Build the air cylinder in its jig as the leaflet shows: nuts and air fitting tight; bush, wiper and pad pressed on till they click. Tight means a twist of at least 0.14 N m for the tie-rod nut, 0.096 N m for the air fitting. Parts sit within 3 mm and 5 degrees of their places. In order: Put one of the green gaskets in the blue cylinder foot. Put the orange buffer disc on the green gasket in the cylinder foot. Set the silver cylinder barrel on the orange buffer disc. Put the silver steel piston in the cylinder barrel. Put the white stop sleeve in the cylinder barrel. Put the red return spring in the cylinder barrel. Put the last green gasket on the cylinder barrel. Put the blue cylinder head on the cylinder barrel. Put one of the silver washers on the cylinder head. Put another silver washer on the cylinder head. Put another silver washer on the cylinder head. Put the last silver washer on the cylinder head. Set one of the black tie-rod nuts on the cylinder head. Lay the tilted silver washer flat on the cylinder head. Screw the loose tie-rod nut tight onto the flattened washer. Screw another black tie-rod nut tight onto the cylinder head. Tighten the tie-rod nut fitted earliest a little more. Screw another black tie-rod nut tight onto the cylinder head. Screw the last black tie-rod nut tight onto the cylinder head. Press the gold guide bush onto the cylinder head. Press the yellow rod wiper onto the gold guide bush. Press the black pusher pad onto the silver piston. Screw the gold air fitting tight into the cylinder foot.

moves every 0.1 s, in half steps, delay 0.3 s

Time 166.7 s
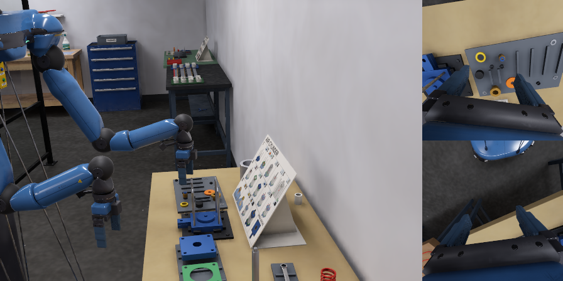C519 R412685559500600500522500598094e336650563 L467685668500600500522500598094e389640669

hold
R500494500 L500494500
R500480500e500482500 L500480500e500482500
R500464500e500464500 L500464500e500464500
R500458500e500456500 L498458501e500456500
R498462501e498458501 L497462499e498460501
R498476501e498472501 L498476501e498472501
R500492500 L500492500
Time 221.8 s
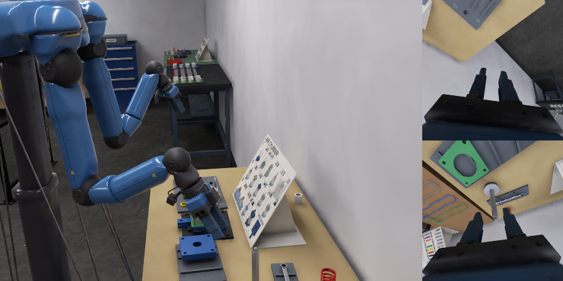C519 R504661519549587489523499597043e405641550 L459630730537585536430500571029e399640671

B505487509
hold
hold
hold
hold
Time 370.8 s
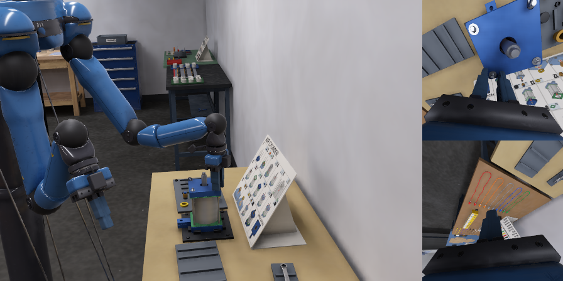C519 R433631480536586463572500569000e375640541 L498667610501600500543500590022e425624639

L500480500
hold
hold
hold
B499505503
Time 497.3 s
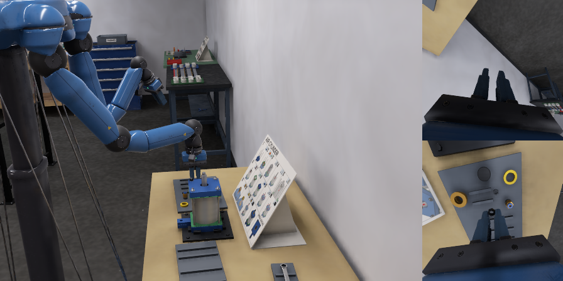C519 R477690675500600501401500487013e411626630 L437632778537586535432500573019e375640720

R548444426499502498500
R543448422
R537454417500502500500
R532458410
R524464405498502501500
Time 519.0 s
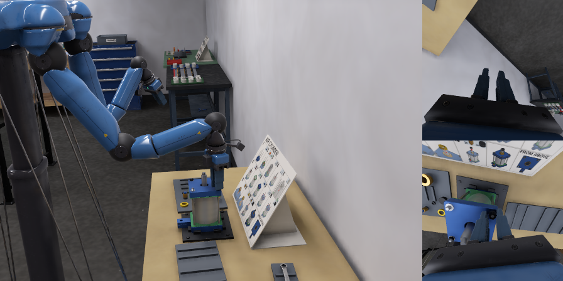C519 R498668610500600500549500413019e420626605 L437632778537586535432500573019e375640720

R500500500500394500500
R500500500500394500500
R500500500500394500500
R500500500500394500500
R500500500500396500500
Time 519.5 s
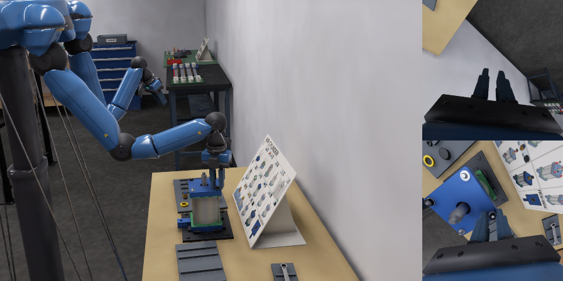C519 R498668610500600500600500491019e420626605 L437632778537586535432500573019e375640720

R499498498500396500500
R499498498500394500500
R500500500498394501500
R500500500498396501500
R500500500501394502500
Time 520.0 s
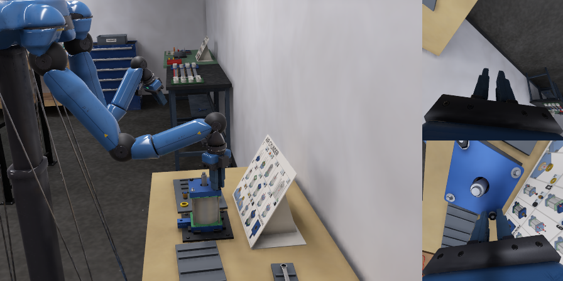C519 R498668610500600500568500573019e420626605 L437632778537586535432499573019e375640720

R500500500501394502500
R500498500500396500500
R498498501500396500500
R498500501500394500500
R500500500500394500500
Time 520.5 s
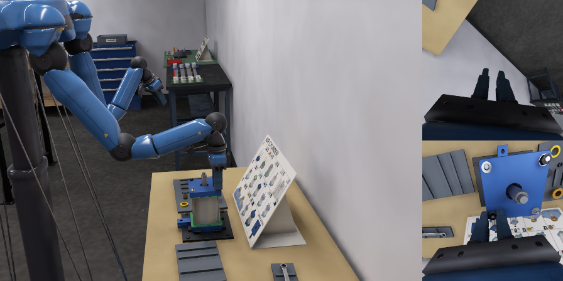C519 R498668610500600500465500594019e420626605 L437632778537586535432499573019e375640720

R500500500500394500500
R500498500500394500500
R500500500500396500500
R500500500500396500500
R499500498500394500500
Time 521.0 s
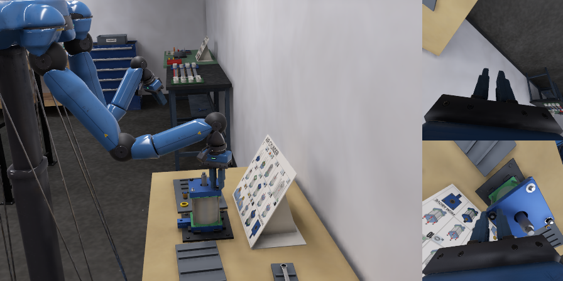C519 R498668610500600500402500520019e420626605 L437632778537586535432500573019e375640720

R499498498500394500500
R500498500500402500500
R500500500500440500500
R498500501500480500500
hold
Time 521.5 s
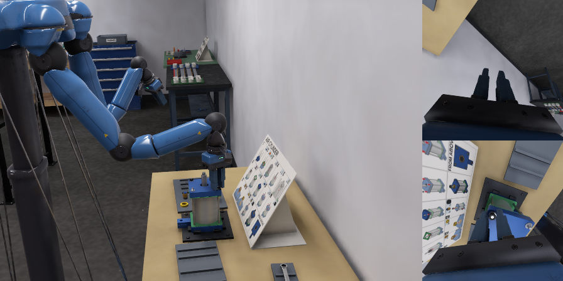C519 R498668610500600500430500429019e420626605 L437632778537586535432499573019e375640720

R500498500500500500500
hold
R500500500500500500489
hold
hold
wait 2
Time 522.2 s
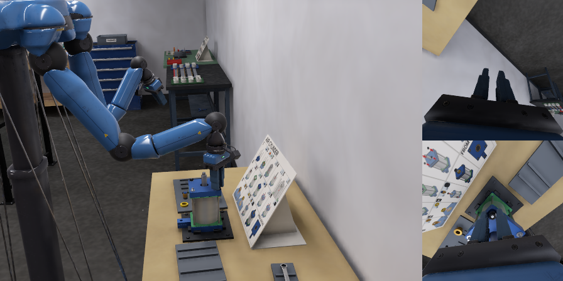C519 R498668610500600500444500417019e420626605 L437632778537586535432500573019e375640720

hold
R500500500500508500500
R500500500500544500500
R500500500499584498500
R499500498500602500500
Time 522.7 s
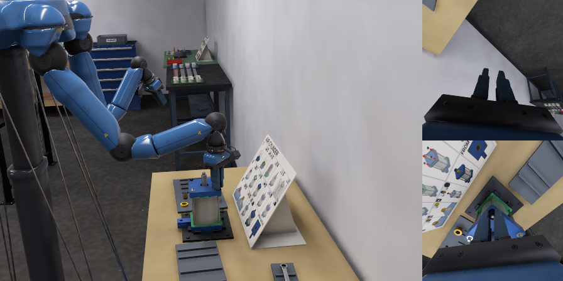C519 R498668610500600500443500418012e420626605 L437632778537586535432499573019e375640720

R499500498500606500500
R499500498500606500500
R499500498500604500500
R499500498500604500500
R499500498500606500500
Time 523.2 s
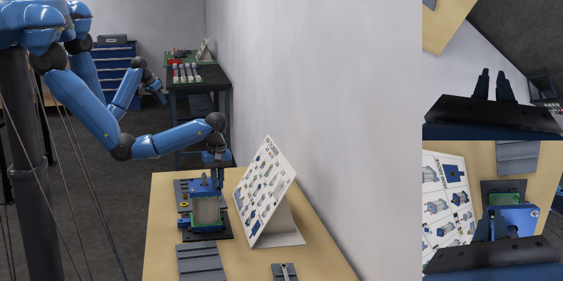C519 R498668610500600500401500487012e420626605 L437632778537586535432500573019e375640720

R499500498498606501500
R497500499498606501500
R497500499500604500500
R497500499500604500500
R497500499500606500500
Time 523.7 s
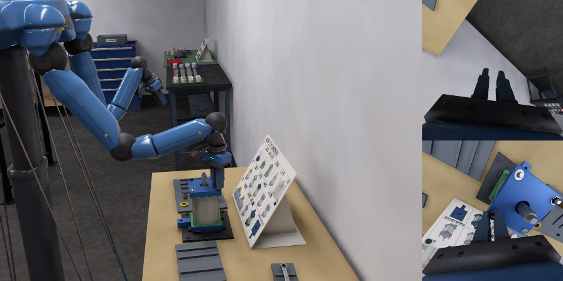C519 R498668610500600500436500577012e420626605 L437632778537586535432500573019e375640720

R497500499500606500500
R497500499500606500500
R497500499500606500500
R498500501500606500500
R498500501500604500500
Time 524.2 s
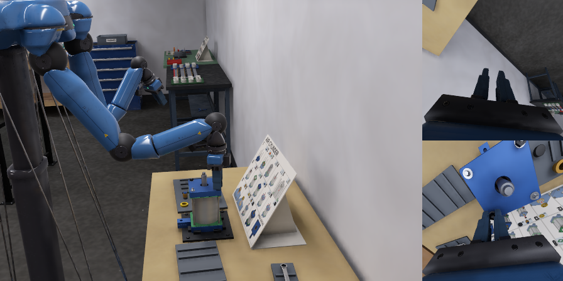C519 R498668610500600500540500592012e420626605 L437632778537586535432499573019e375640720

R498500501500604500500
R498500501500604500500
R498500501500606500500
R498500501500606500500
R498500501500606500500
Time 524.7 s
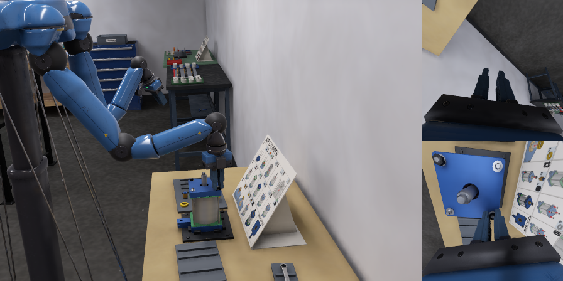C519 R498668610500600499599500516012e420626605 L437632778537586535432499573019e375640720

R498500501500606500500
R500500500499604498500
R500500500499598498514
R500500500500562500507
hold
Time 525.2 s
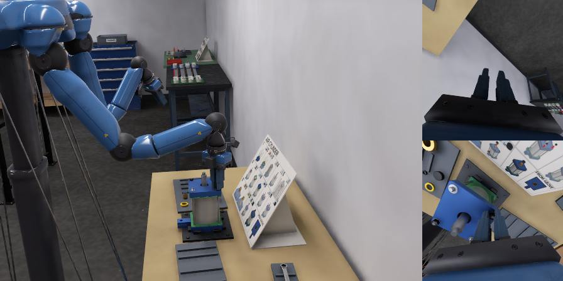C519 R498668610500600500566500425012e420626605 L437632778537586535432499573019e375640720

hold
hold
hold
R500498500499492498500
R498498501500456500500
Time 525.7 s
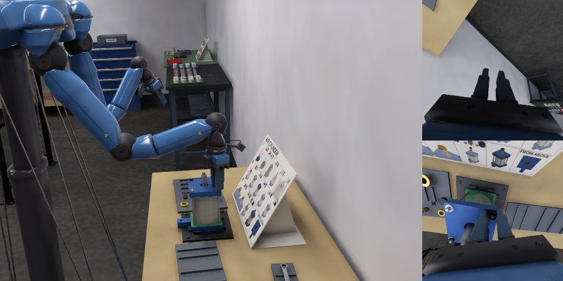C519 R498668610499600500543500410019e420626605 L437632778537586535432499573019e375640720

R498500501500416500500
R500500500500398500500
R499500498500394500500
R499498498500394500500
R500500500501394502500
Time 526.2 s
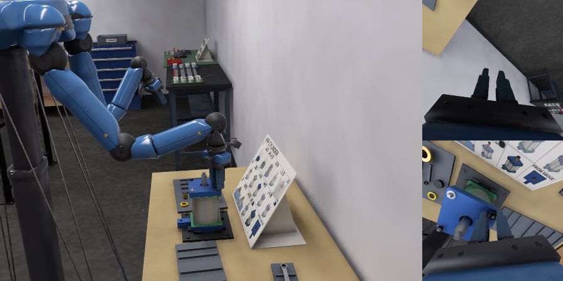C519 R498668610500600499577500436019e420626605 L437632778537586535432500573019e375640720

R500500500501396502500
R500498500500396500500
R500498500500394500500
R500500500500394500500
R500500500500396500500
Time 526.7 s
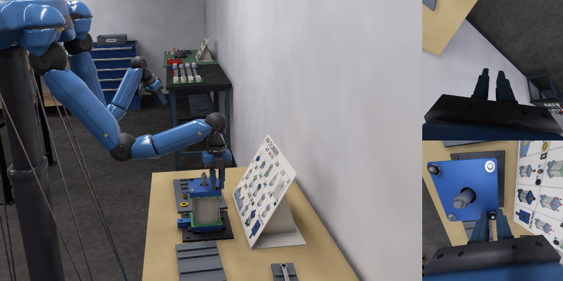C519 R498668610500600500591500540019e420626605 L437632778537586535432499573019e375640720

R500500500500396500500
R500500500500394500500
R500500500498394501500
R499498498498394501500
R500498500501396502500
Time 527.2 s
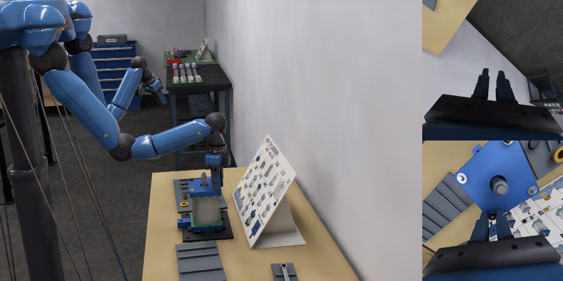C519 R498668610500600500515500599019e420626605 L437632778537586535432500573019e375640720

R500500500501396502500
R500500500500394500500
R498500501500394500500
R498500501500394500500
R500498500500394500500
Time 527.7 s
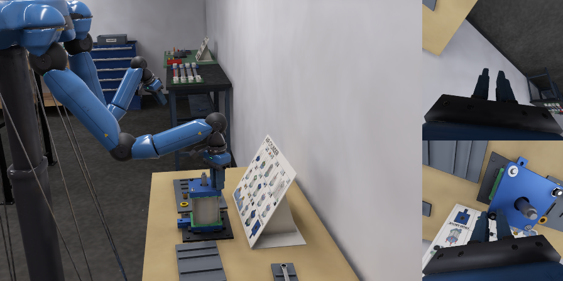C519 R498668610500600500431500573019e420626605 L437632778537586535432500573019e375640720

R499498498500396500500
R499500498500396500500
R500500500500394500500
R500500500500394500500
R500500500500402500500
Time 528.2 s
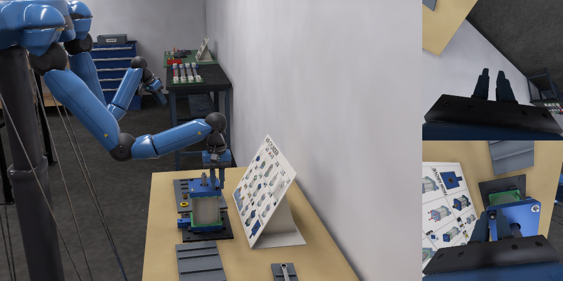C519 R498668610500600500404500471019e420626605 L437632778537586535432500573019e375640720

R500500500500440500500
R500498500500480500500
hold
hold
R500500500500500500489
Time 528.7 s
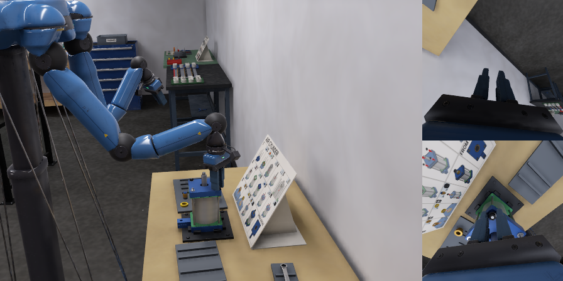C519 R498668610500600500443500418019e420626605 L437632778537586535432499573019e375640720

hold
hold
hold
hold
hold
R498498501500508500500
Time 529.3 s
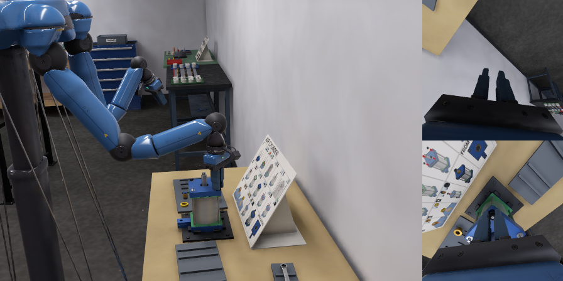C519 R498668610500600500444500417012e420626605 L437632778537586535432499573019e375640720

R498500501500546500500
R498500501500584500500
R500500500500602500500
R500500500500604500500
R500500500499606498500
R500500500499606498500
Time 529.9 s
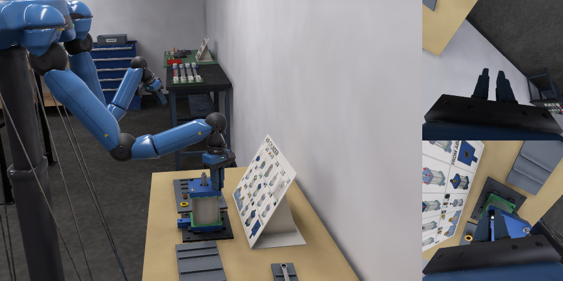C519 R498668610500600500414500449012e420626605 L437632778537586535432499573019e375640720

R500500500500604500500
R498500501500604500500
R498500501500606500500
R500500500500606500500
R500500500500606500500
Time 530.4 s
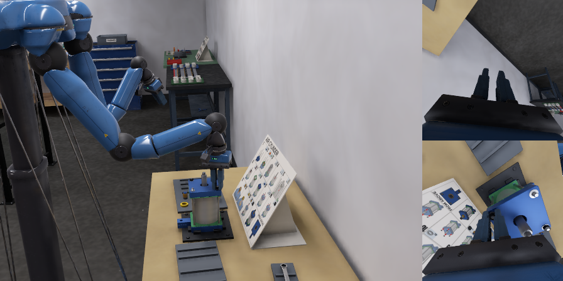C519 R498668610500600499411500545012e420626605 L437632778537586535432499573019e375640720

R500500500499606498500
R500500500499606498500
R500500500500604500500
R498500501500604500500
R500500500499606498500
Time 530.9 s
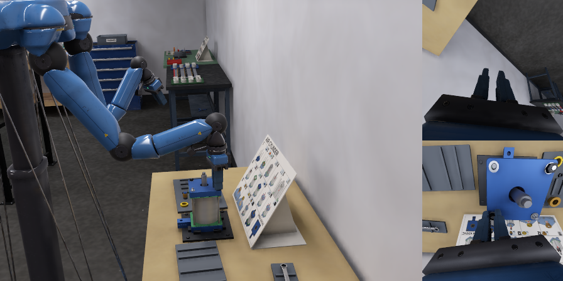C519 R498668610500600499481501598012e420626605 L437632778537586535432500573019e375640720

R500500500499606498500
R500500500499606498500
R500500500501604497500
R500500500502604499500
R500500500500606500500
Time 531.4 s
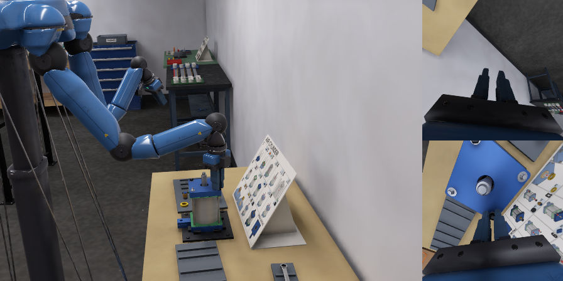C519 R498669610500600499573501569012e420626605 L437632778537586535432499573019e375640720

R500500500500606500500
R500500500499606498500
R498500501499606498500
R498500501500606500500
R500500500500598500514
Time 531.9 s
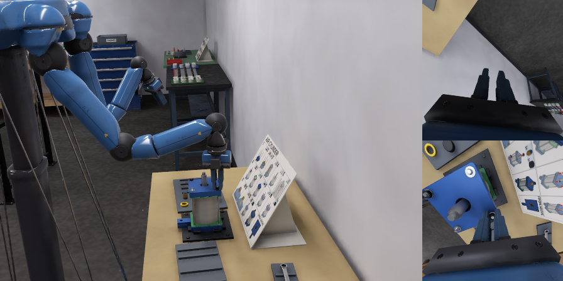C519 R498669610500600500594500466012e420626605 L437632778537586535432500573019e375640720

R500500500500560500507
R500500500500520500500
hold
hold
hold
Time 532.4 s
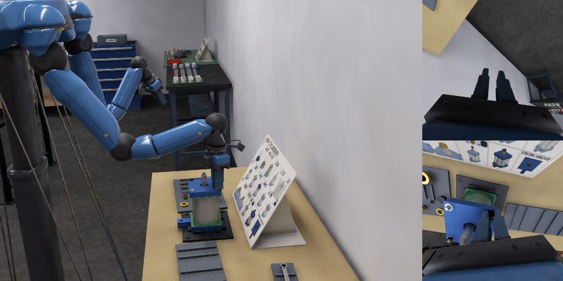C519 R498669610500600500544500410016e420626605 L437632778537586535432500573019e375640720

R499498498500492500500
R497498499500456500500
R498500501500416500500
R500500500500398500500
R500500500500394500500
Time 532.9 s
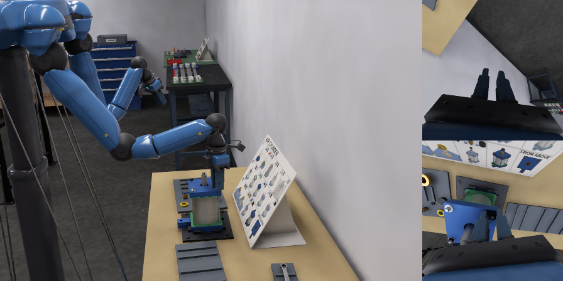C519 R498669610500600500549500413019e420626605 L437632778537586535432499573019e375640720

R500500500500394500500
R500500500500396500500
R500498500501396502500
R500498500501394502500
R500500500500394500500
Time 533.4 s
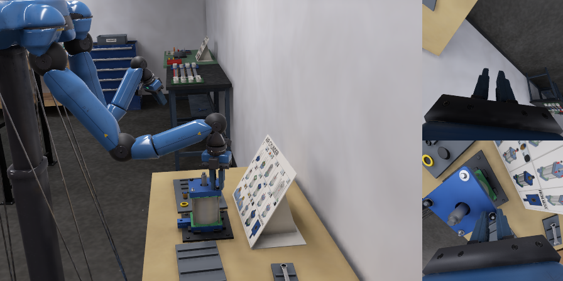C519 R498669610500600499598500482019e420626605 L437632778537586535432499573019e375640720

R499500498500394500500
R499498498500394500500
R500498500500396500500
R498500501500396500500
R498500501500394500500
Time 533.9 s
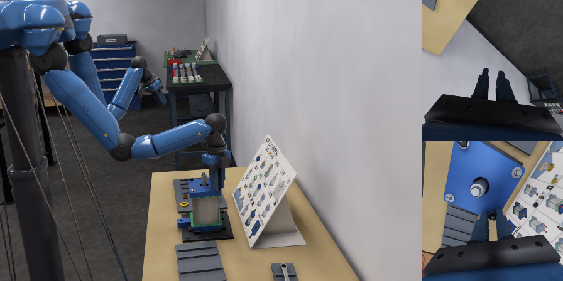C519 R498669610500600499568500573019e420626605 L437632778537586535432499573019e375640720

R500500500498394501500
R500500500498394501500
R500500500501394502500
R500500500501396502500
R500498500500396500500
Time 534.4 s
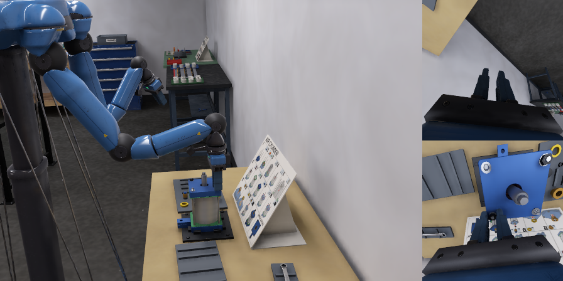C519 R498669610500600499465501594019e420626605 L437632778537586535432499573019e375640720

R500498500500394500500
R500500500500394500500
R500500500500394500500
R497500499500394500500
R499500498500396500500
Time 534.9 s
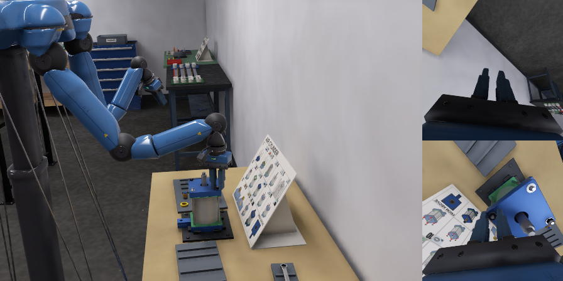C519 R498669610500600500405500530019e420626605 L437632778537586535432499573019e375640720

R500498500500396500500
R500498500500402500500
R500500500500438500500
R500500500
R500498500500498500500
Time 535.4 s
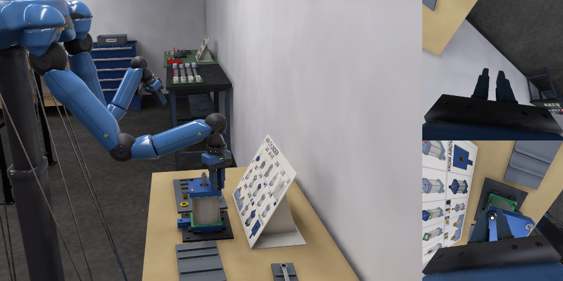C519 R498669610500600500430500429019e420626605 L437632778537586535432499573019e375640720

hold
R500500500500500500489
hold
hold
hold
hold
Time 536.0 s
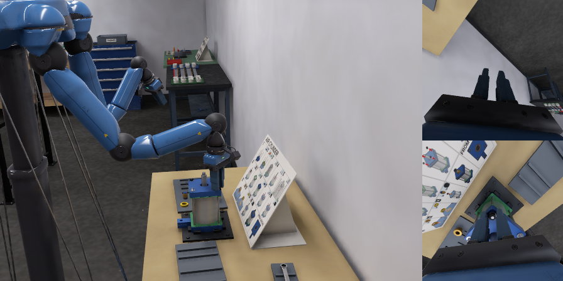C519 R498669610500600500444500417019e420626605 L437632778537586535432499573019e375640720

hold
R500500500500508500500
R500500500500544500500
R500500500500584500500
R500500500500602500500
R500500500500604500500
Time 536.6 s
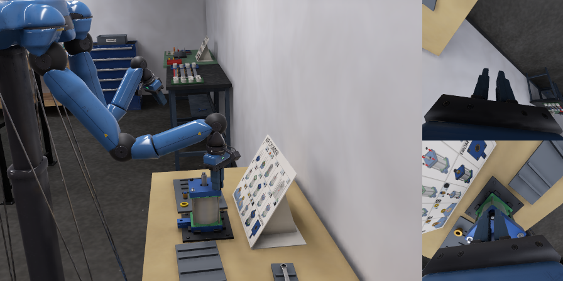C519 R498669610500600500438500422012e420626605 L437632778537586535432500573019e375640720

R500500500499606498500
R500500500499606498500
R500500500500606500500
R500500500500604500500
R500500500500604500500
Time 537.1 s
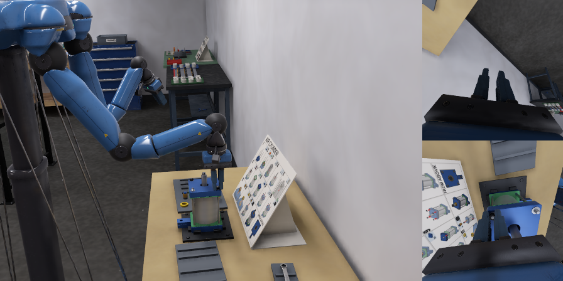C519 R498669610500600499400500507012e420626605 L437632778537586535432499573019e375640720

R500500500500606500500
R500500500499606498500
R498500501499606498500
R498500501500606500500
R498500501500604500500
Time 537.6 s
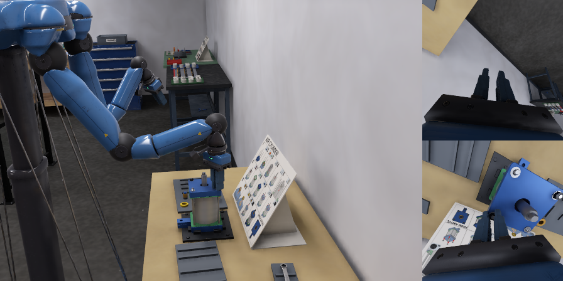C519 R498669610500600500444500583012e420626605 L437632778537586535432500573019e375640720

R499500498500604500500
R500500500500606500500
R500500500499606498500
R498500501499606498500
R498500501500606500500
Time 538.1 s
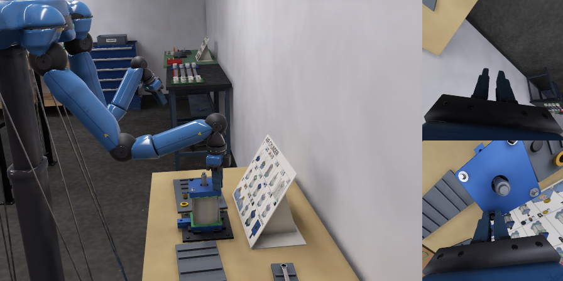C519 R498669610500600500548501587012e420626605 L437632778537586535432499573019e375640720

R498500501500606500500
R498500501500604500500
R500500500499604498500
R500500500499606498500
R500500500499606498500
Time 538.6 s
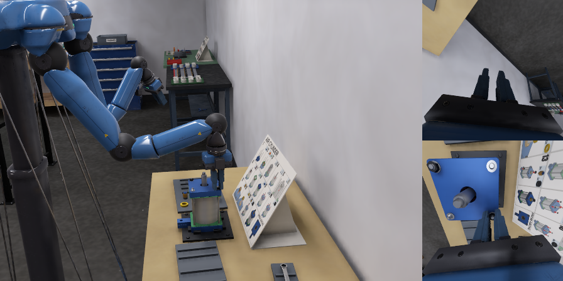C519 R498669610500600499599500515012e420626605 L437632778537586535432499573019e375640720

R500500500500606500500
R500500500500598500514
R500500500499562498507
hold
hold
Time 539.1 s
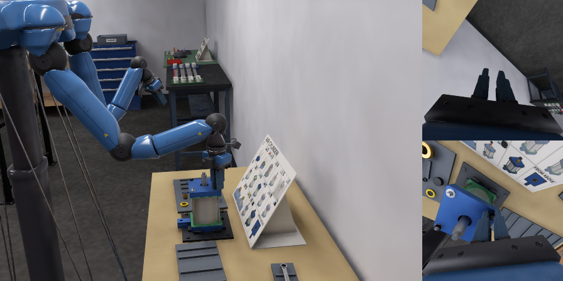C519 R498669610499600500559500419012e420626605 L437632778537586535432499573019e375640720

R498500501500500500500
hold
R499500498500492500500
R499500498500454500500
R500498500500412500500
